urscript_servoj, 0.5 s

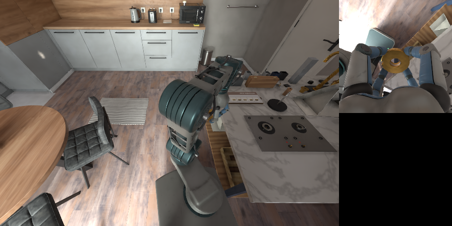R joints -18 68 -15 119 1 77 55, 379 -141 1069, 0 0 -100, -26 -97 0, 67, tips 0 -42 157, 43 0 157, 0 44 157, -44 0 157. Torso joints 587. Base. Head -11 49. Camera 16 149 1555, 64 -12 -76, -18 -98 0
servoj([-0.3131, 1.1824, -0.2676, 2.0694, 0.0097, 1.3439, 0.9539])
rq_move(149)
set_thumb([0.000, -0.042, 0.157])
set_index([0.043, 0.000, 0.157])
set_middle([0.000, 0.044, 0.157])
set_ring([-0.044, 0.000, 0.157])
set_torso([0.587])
set_base([0.000, 0.000, 0.0000])
set_head([-0.1835, 0.8629])

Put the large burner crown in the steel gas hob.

servoj([-0.3152, 1.1843, -0.2718, 2.0727, 0.0088, 1.3439, 0.9548])
rq_move(173)
set_thumb([-0.001, -0.021, 0.151])
set_index([0.011, -0.001, 0.144])
set_middle([-0.006, 0.008, 0.142])
set_ring([-0.007, -0.001, 0.142])
set_base([0.041, -0.003, -0.1578])
